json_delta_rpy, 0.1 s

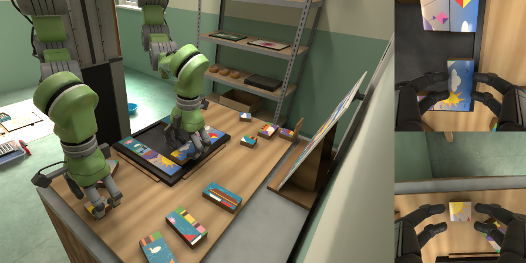R 479 -362 889, 0 0 -100, -100 3 0, 48, tips 18 -32 130, 18 32 130, -18 32 130, -18 -32 130. L 523 -98 903, 0 0 -100, 100 0 0, 38, tips 18 27 131, 18 -26 130, -18 -26 130, -18 27 130. Base. Camera 858 -512 1323, -49 68 -55, 79 61 5

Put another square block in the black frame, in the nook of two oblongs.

{"right": {"position": {"x": -0.4, "y": 0.2, "z": -2.5}}, "left": {"position": {"x": 0.1, "y": -0.4, "z": -1.5}, "grip": 0.18}}
